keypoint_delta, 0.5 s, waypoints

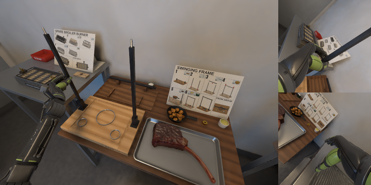R 579 401 76, 0 100 0, 10 0 100, 96, tips 15 -12 123, 21 106 124, 4 106 125, -13 107 122, -28 104 102. L -402 391 539, 34 0 94, 94 1 -34, 11, tips 15 -34 124, 23 -60 125, 6 -60 125, -10 -43 56, -22 -42 51. Base. Head 0 43. Camera 1432, 0 68 73, 100 0 0

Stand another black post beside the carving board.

R500500500t500500500i500500500m500500500r500500500 L500500500504499498494499502t500504500i500496500m500496500r500500500l501500500 B500500500
